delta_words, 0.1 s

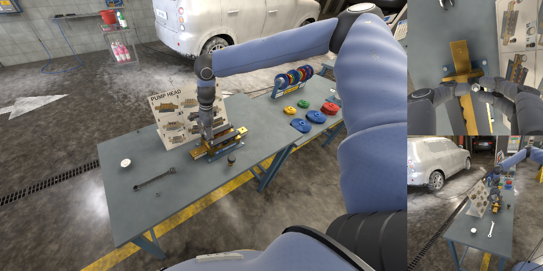R 9 595 566, 0 100 0, -31 0 95, 14, tips 0 -19 158, 15 17 160, -15 18 161. Base. Head -15 46. Camera 695, 0 72 69, 100 0 0

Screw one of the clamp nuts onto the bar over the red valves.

R up 1 ccw 3 close 1t500500500i500500500m500499500 B500500500
